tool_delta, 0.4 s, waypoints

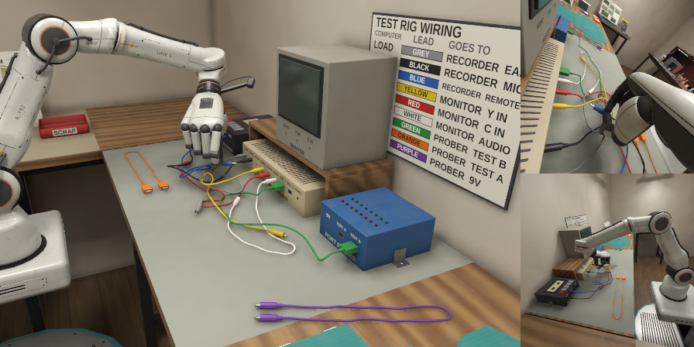R -116 458 1094, 5 99 -12, -7 -12 -99, 0, tips 24 55 155, 26 75 156, 10 64 89, -15 61 79, -31 59 72. Base. Camera 519, 0 40 92, 100 0 0

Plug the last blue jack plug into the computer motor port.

R525472513507497449500t501512494i502489494m500499500r500500500l501499500
